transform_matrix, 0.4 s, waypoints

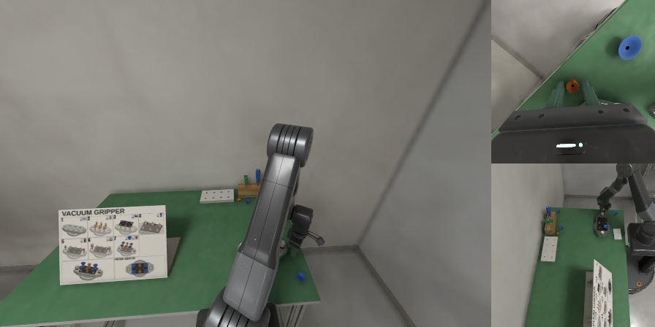R 371 -276 872, 0 0 -100, -77 64 1, 35. Base. Camera -78 -9 1601, 87 -7 -49, -8 -100 0
matrix: -0.638 -0.770 -0.005 0.371 -0.770 0.638 0.004 -0.276 0.000 0.006 -1.000 0.872; gripper: 0.035
base: 0.000 0.000 0.000

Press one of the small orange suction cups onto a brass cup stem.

matrix: -0.638 -0.770 0.003 0.372 -0.770 0.638 0.004 -0.277 -0.005 0.000 -1.000 0.876; gripper: 0.000
